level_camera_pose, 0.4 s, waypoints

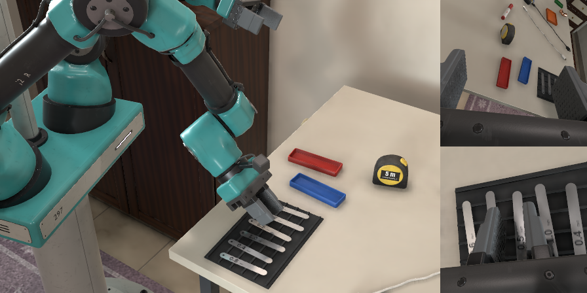R 73 820 887, 63 66 -41, -57 4 -82, 22. L 86 598 1272, 79 29 -54, -46 -32 -83, 94. Camera 873, -2 59 80, 100 3 0
R518705472563566459443504418022 L521649568579529446454468417094

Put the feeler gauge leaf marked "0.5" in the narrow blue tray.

R520711471554572458439500421022
